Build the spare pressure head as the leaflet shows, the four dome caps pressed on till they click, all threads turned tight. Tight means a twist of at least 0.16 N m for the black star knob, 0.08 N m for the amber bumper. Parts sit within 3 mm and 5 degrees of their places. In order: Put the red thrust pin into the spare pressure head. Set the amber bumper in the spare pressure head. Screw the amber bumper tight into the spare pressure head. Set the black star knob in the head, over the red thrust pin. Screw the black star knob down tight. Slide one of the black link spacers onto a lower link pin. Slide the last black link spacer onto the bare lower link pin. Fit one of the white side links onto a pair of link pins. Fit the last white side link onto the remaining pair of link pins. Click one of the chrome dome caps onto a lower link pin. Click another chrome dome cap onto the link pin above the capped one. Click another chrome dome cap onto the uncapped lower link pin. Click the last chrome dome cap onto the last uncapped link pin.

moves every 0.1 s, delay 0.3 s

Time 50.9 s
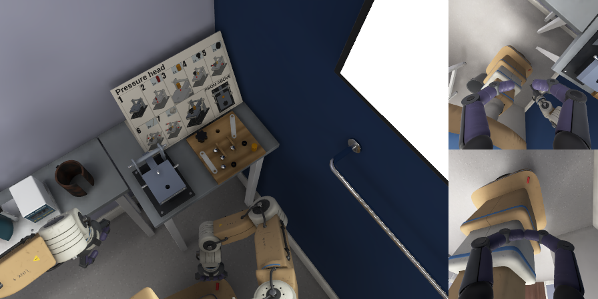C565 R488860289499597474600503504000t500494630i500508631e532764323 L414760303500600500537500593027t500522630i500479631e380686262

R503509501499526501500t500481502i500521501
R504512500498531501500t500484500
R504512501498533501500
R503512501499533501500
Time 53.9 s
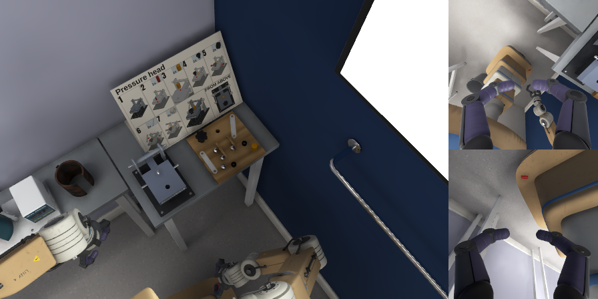C565 R491880292466594503491499400042t500470630i500528631e561780298 L414761303500600500537500593027t500522630i500479631e379686262

R500521498e501524497 L499521498e499523502
R500523499e500525497 L499524499e498525503
R500525499e498525497 L500526499e498526504
R500523499e499524498 L500524498e498524503
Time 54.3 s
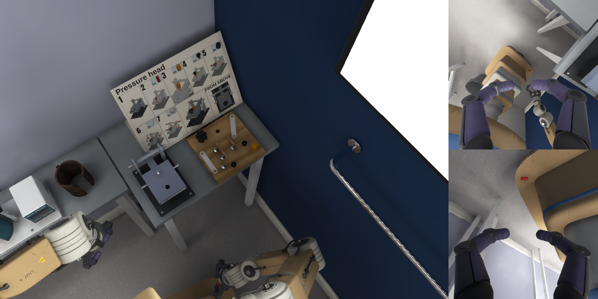C565 R491887292466594502491499400042t500470630i500528631e561787298 L414767303500600500537500593027t500522630i500479631e379692263

R500521499e500523499 L500521498e499522502
R500519499e501522499 L499519498e499521502
R500520499e500522499 L499520498e499521502
R500519499e500522500 L500519499e500521502
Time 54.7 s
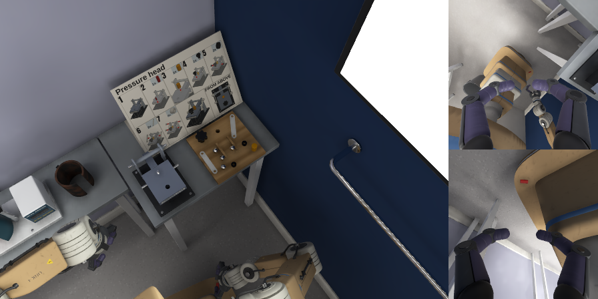C565 R491898292466594502491499400042t500470630i500528631e561797297 L414778303500600500537500593027t500522630i500479631e378703264

R500519499e500522500 L500520499e500522503
R500519499e500522500 L500520499e499522503
R500520500e500522499 L499520498e499521503
R500520500e500522500 L499520498e499521503
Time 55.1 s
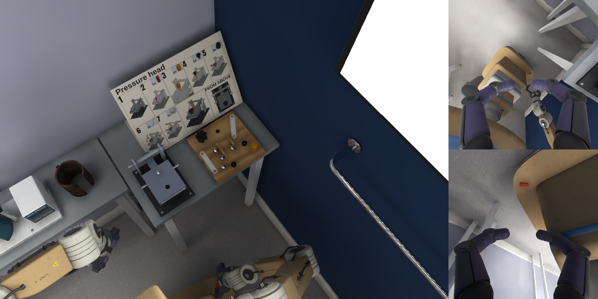C565 R491907291466594502491499400042t500470630i500528631e562807296 L414787303500600500537500593027t500522630i500479631e377711264

R500519499e500522500 L500519498e499521503
R500518499e500521500 L500518499e499520503
R500518499e500521500 L499519499e499521503
R499520499e499523500 L499521499e499522503
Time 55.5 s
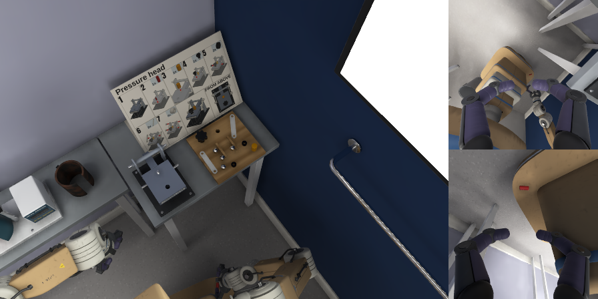C565 R491916291466594502491499400042t500470630i500528631e562816296 L414796303500600500537500593027t500522630i500479631e376721265

R500520499e500523500 L500520498e499522503
R500521499e500523500 L500520498499500499500e499522503
R500521499e500523500 L500521499e498523504
R500519499499500499500e500522500 L499520499500500500500e498522503
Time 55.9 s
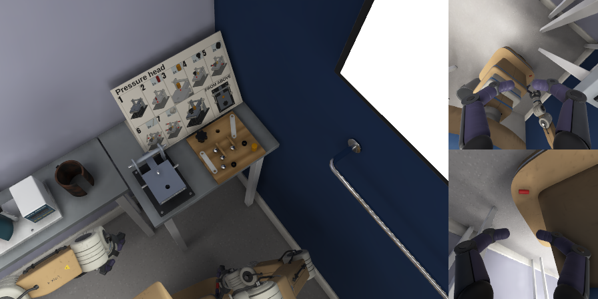C565 R491924291466594502491499400042t500470630i500528631e562825296 L414805303500600500537500593027t500522630i500479631e376729266

R500519499e500522500 L499519499e498521503
R500519500500500500500e501522500 L500519498e498521503
R500520499e500522500 L500520498e498522504
R500520500e500522500 L500520499e498522504
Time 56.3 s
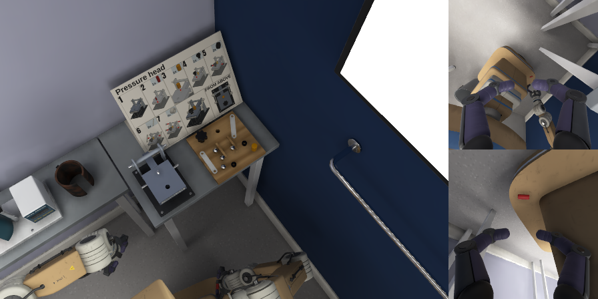C565 R491933291466594502491499400042t500470630i500528631e563834296 L414814303500600499537501593027t500522630i500479631e375738267

R499518501e500521500 L499518499e498520503
R500518500e501522500 L500519498e498521503
R500520499e501523500 L500520499e498522504
R499521500e500524500 L500521499e498523504
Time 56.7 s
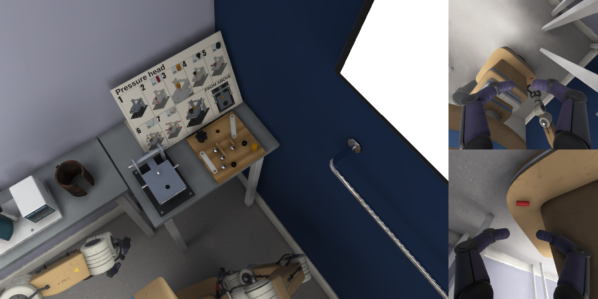C565 R491942291466594502491499400042t500470630i500528631e563843295 L414823303500600499537501593027t500522630i500479631e374747269

R499518501e501522500 L499518499e498521503
R500514500501500500500e503520501 L499514498e498518502
R500510500e503515500 L500510498e499514502
R499505501e501509499 L500505499501500500500e500508501
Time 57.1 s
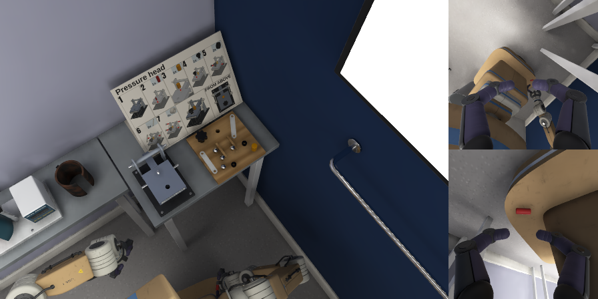C565 R491951291466594502491499400042t500470630i500528631e563853295 L414832303500600499537501593027t500522630i500479631e373756270

L500501499
hold
hold
hold
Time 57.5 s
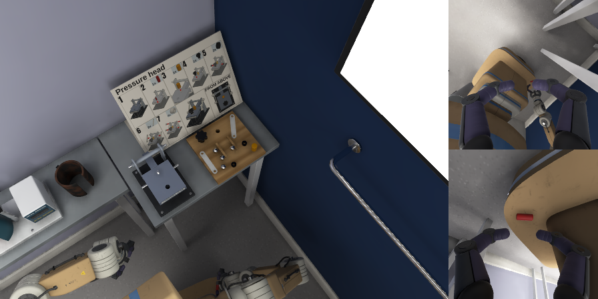C565 R491956292466594502491499400042t500470630i500528631e564859295 L414836303500600500537500593027t500522630i500479631e372762270

hold
R500500500
R500502500500499498500
R500503500500498496500
R500504500501498495500
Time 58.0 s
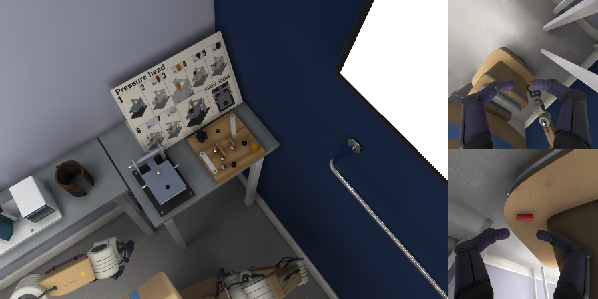C565 R491956292466594502491499400042t500470630i500528631e564860295 L414836303500600500537500593027t500522630i500479631e372762270

R499505499500498495500
R499505498500498494500
R499505499500497494500
R499505499500497493500
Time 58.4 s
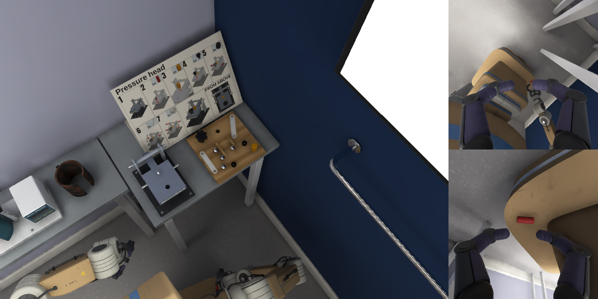C565 R491958292471596502494500400042t500470630i500528631e562861295 L414836303500600500537500593027t500522630i500479631e372762270

R499505500500497494500
R499505500500498496500
R499504500
R500504500500500499500
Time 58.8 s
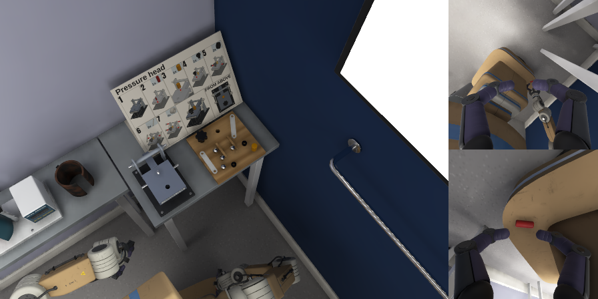C565 R491961291480598500498500400042t500470630i500528631e558863296 L414836303500600500537500593027t500522630i500479631e372762270

R500505499
R500505499
R500505499
R500504500
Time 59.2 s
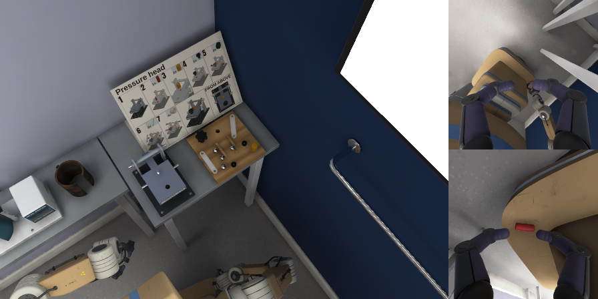C565 R491963292482598500499500400042t500470630i500528631e555865296 L414836303500600500537500593027t500522630i500479631e372762270

R500502500
hold
hold
hold
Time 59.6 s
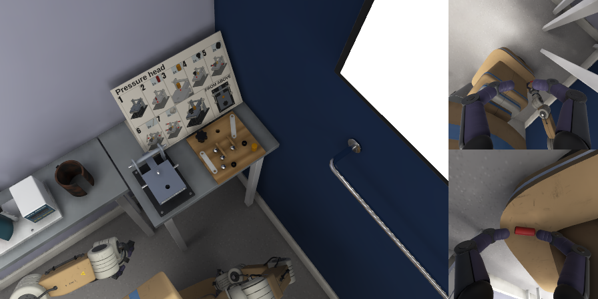C565 R491966292482598500499500400042t500470630i500528631e553866296 L414836303500600500537500593027t500522630i500479631e372762270

hold
R501499500
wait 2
Rt500503500i500498500
Rt500508500i500495500
Ri500495500
Ri500494500
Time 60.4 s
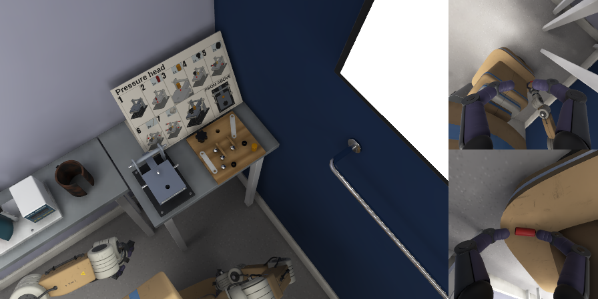C565 R491966292482598500499500400042t500470630i500528631e553866296 L414836303500600500537500593027t500522630i500479631e372762270

R500499500500501500500t500497499i500499499
Rt500499498i500495497
Rt500503497i500491495
Rt500507497i500488495
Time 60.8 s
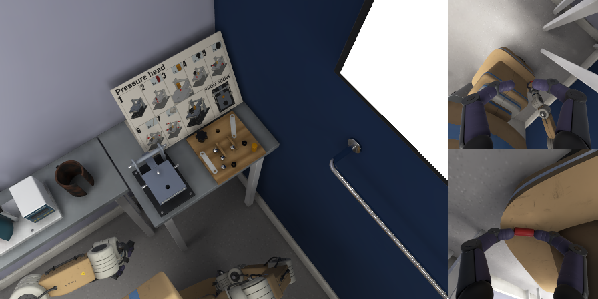C565 R491966292482598500499500400031t500477631i500524631e553866296 L414836303500600500537500593027t500522630i500479631e372762270

hold
Rt500508497i500489496
hold
R500497500
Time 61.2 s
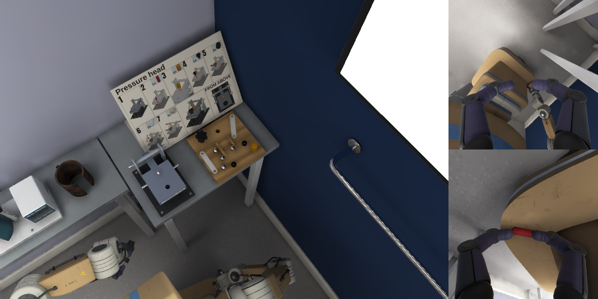C565 R491966292482598500498500400029t500476629i500521629e554866296 L414836303500600500537500593027t500522630i500479631e372762270

R500495501
R500494502
R500492502
R500491503
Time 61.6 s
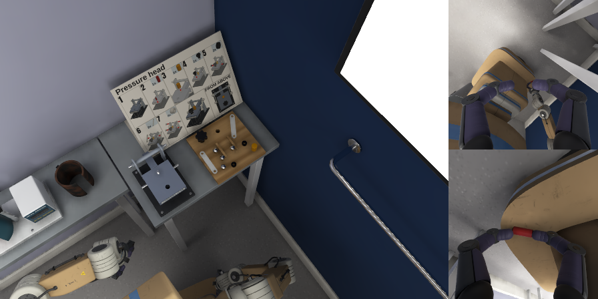C565 R491965292482598500498500400029t500476630i500521629e554865296 L414836303500600500537500593027t500522630i500479631e372762270

R500491503
R500493502
R500495501
hold
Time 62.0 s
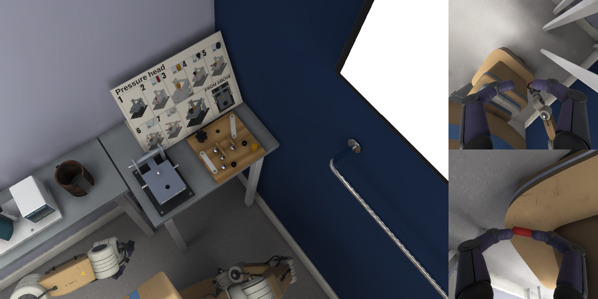C565 R491962293482598500498500400029t500476630i500521629e555864297 L414836303500600500537500593027t500522630i500479631e372762270

R500498500
hold
hold
hold
R500497499 L500498498
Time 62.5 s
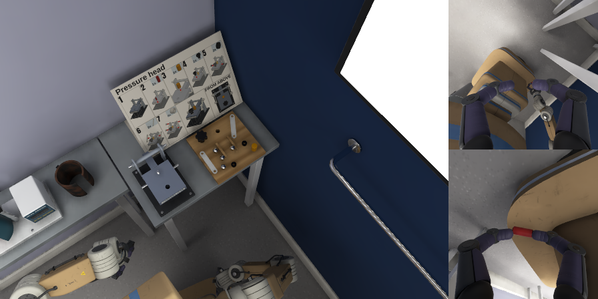C565 R491961294482598500498500400029t500476630i500521629e556864297 L414836303500600500537500593027t500522630i500479631e372762270

R500494500e499497499 L500495498e501497500
R500491500501500500500e499492499 L500490499e502492499
R499487501e498488499 L500486499e503488499
R499483501e498484499 L500483498e503485498
R500478500e499480498 L499479498e503481497
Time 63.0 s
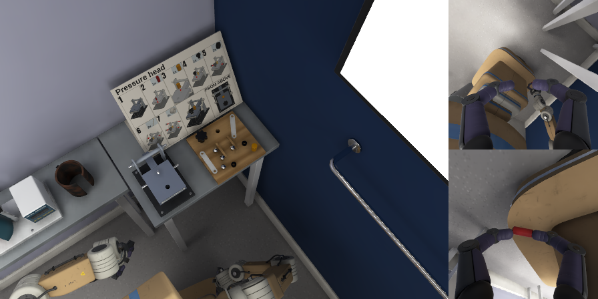C565 R491959294482598500498500400029t500476630i500521630e556863297 L414835303500600500537500593027t500522630i500479631e372761270

R500475500e499478498 L499475499501500500500e504478497
R500473500e500477499 L500473499e505477496
R500471500e500477500 L500471499e505476496
R500475499e499478499 L500476498e504479497
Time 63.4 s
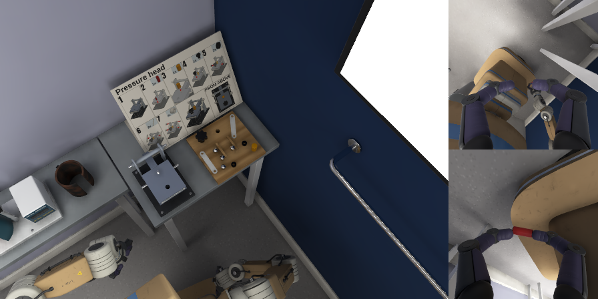C565 R491952294482598501498501400029t500476630i500521630e556857297 L414827303500600500537500593027t500522630i500479631e373754269

R500478499e498479499 L499478499e504479498
R500478499e498479499 L499478499e504480498
R500479499e498480499 L500479499e503481499
R500478500e499479499 L500478499e503480499
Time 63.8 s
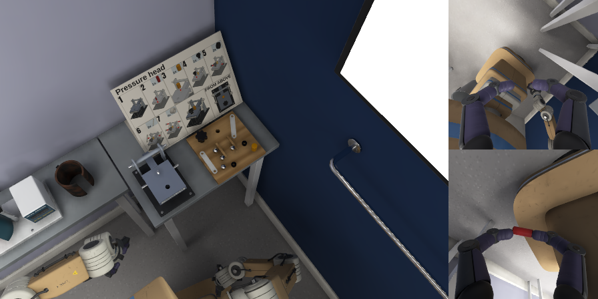C565 R491941295482598501498501400029t500476630i500521630e556847296 L414817303500600501537500593027t500522630i500479631e374744267

R500479499e498479499 L500479499e503480499
R500477499e499478499 L499478498e503479498
R500478499e498479499 L499479498e503480499
R500477500e499479499 L499478499e504480499
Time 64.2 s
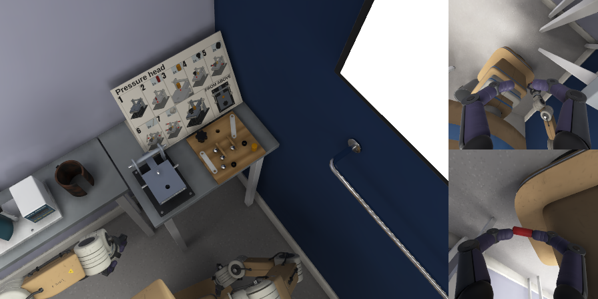C565 R491932295482598501498501400029t500476630i500521630e556838296 L414808303500600501537500593027t500522630i500479631e376735265

R500478499e499479499 L500478499e504480499
R500479499e498480499 L500479499e503480499
R500479499e498480499 L500479499e503481499
R500478500t500509496i500489497e498479499 L499479498e503481499
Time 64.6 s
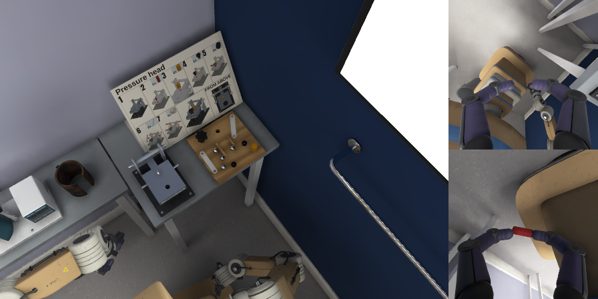C565 R491923295482598501498500400029t500476630i500521630e556829295 L414799303500600501537500593027t500522630i500479631e376726264

R500478499e498480499 L499479498e503481499
R500478499e498480499 L499478499500500500500e503480499
R500477499e498479499 L500477499e504479499
R500478499e498479500 L500478498e503480500
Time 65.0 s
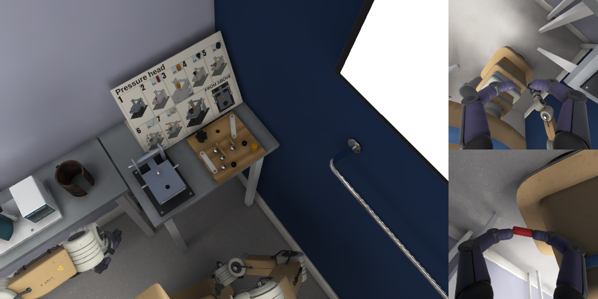C565 R491915295482598501498500400029t500476630i500522630e555820294 L414790303500600501537500593027t500522630i500479631e377718264

R499477499e498478500 L500478498e503480499
R500479499e498480499 L499479499e502481500
R500479499e498479499 L499479499e502480500
R500478499e498479499 L500479499e502480500
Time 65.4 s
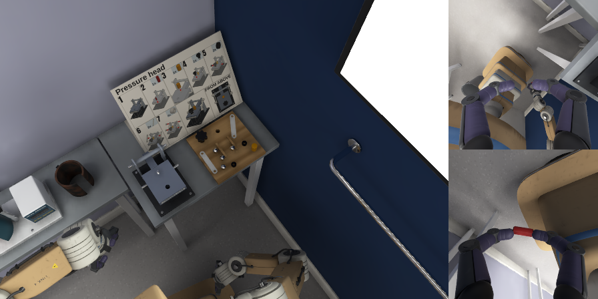C565 R491906294482598501498501400029t500477630i500522631e555811294 L414781303500600500537500593027t500522630i500479631e378709263

R500477499e498479500 L500478498e503479499
R500478499e498479500 L499478498e502480499
R500479499e498480499 L499479499e502481500
R500479498e498480499 L499479499e502481500
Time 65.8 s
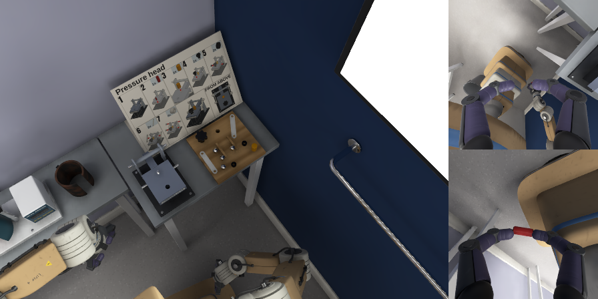C565 R491897294482598501498500400029t500477630i500522631e555802293 L414772303500600500537500593027t500522630i500479631e379700262

R500480499e498480499 L500481498e502481501
R500483499e496480499 L500484498e501483502
R500488499e496486499 L500488498e501488502
R500493499i500488495e498493500 L499493498e501494501
